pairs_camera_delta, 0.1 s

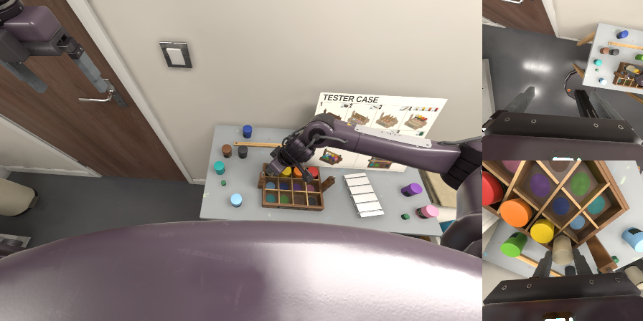R 123 23 720, -19 27 94, -72 62 -32, 40. L -333 -147 368, 0 47 88, 100 0 0, 110. Base. Head 0 62. Camera 729, 0 -47 -88

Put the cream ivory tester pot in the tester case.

R: position x=+1 y=+10 z=+16 rotation rx=+0.1 ry=+0.0 rz=+0.0 grip=-39 | L: position x=+0 y=+0 z=+0 | base forward=+0 left=+0 turn_left=+0.0 | head pan=+0.1 tilt=-0.1
